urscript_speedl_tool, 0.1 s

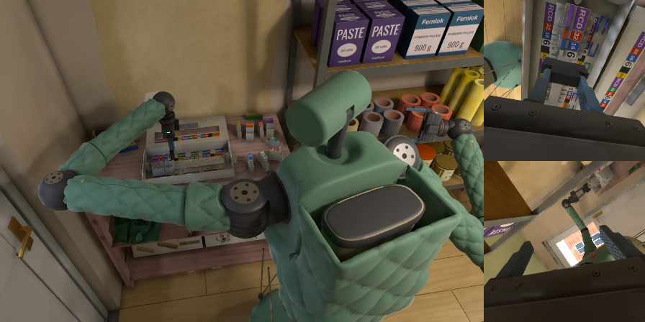R 614 867 1057, -99 -5 13, -10 92 -37, 110. L -321 986 1100, -1 100 0, -16 0 99, 43. Base. Camera 1139, -2 71 71, 100 2 0

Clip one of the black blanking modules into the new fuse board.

speedl(in_tool([-0.005, 0.000, 0.001, 0.00, 0.00, 0.00]), a=5) # right
rq_move(0) # right
speedl(in_tool([0.000, 0.000, 0.000, 0.00, 0.00, 0.00]), a=5) # left
rq_move(181) # left
set_base([0.000, 0.000, 0.00])
